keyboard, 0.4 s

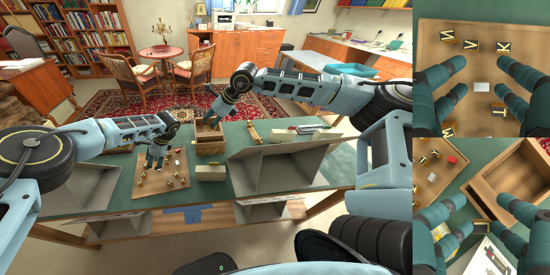R 21 348 449, -39 88 26, 55 0 84, 32, tips 19 -24 131, 19 24 131, -19 18 131, -19 -17 131. L -235 495 346, -45 88 -13, -28 0 96, 32, tips 19 24 131, 19 -24 131, -19 -24 131, -19 24 131. Base. Head -18 45. Camera 569, 0 70 71, 100 0 0

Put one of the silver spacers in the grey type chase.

L> d2 f23 w1 i1
